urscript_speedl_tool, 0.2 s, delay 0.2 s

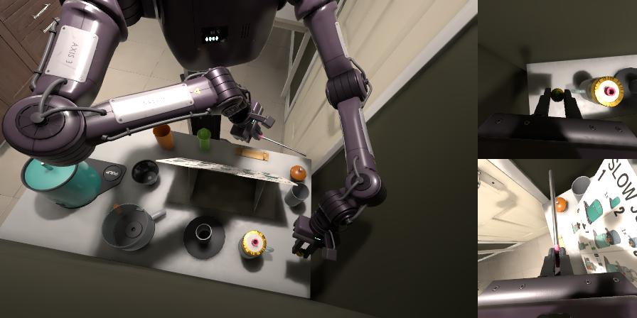R 126 573 398, 49 86 14, -36 34 -87, 8. L 258 667 60, -14 91 -38, -94 0 34, 24. Base. Camera 1606, 10 88 47, 99 -11 0

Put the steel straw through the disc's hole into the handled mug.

speedl(in_tool([0.147, 0.019, -0.140, 0.04, 0.22, 1.81]), a=5) # right
rq_move(255) # right
speedl(in_tool([0.001, 0.002, 0.000, 0.00, 0.00, 0.00]), a=5) # left
rq_move(254) # left
set_base([0.000, 0.000, 0.00])
